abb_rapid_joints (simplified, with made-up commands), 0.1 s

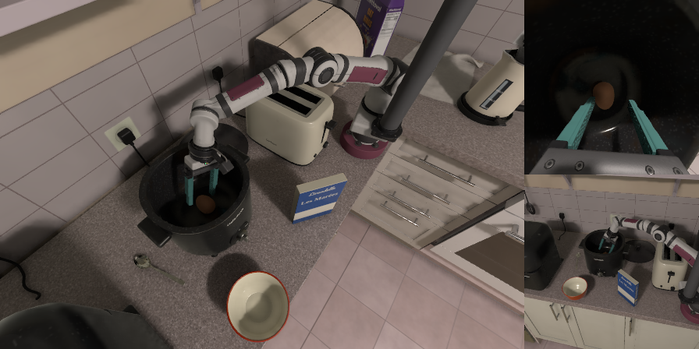R joints -52 64 40 -6 69 48, 358 527 132, 4 36 -93, 34 87 35, 61. Camera 51 740 726, 26 -49 -83, -89 -45 -1
MoveAbsJ [-51.7,63.7,39.8,-6.3,69.3,48.2], v10, fine, tool0;
g_MoveTo 61.4;

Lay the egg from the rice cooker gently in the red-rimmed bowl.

MoveAbsJ [-51.6,66.9,38.8,-5.4,68.8,46.9], v200, fine, tool0;
